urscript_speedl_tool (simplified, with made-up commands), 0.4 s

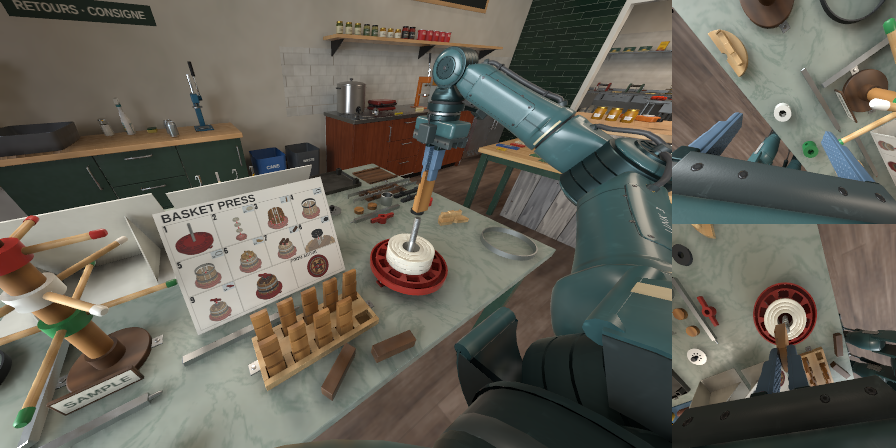R 223 204 510, 0 100 -1, 37 -1 -93, 11. L -501 275 -24, 1 100 0, 29 0 96, 110. Base. Camera 528, 0 57 83, 100 0 0

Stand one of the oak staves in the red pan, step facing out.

right: speedl(in_tool([0.115, -0.067, 0.094, 0.00, 0.00, 1.85]), a=5)
right: rq_move(255)
left: speedl(in_tool([0.000, 0.000, 0.000, 0.00, 0.00, 0.00]), a=5)
left: rq_move(0)
set_base([0.000, 0.000, 0.000])
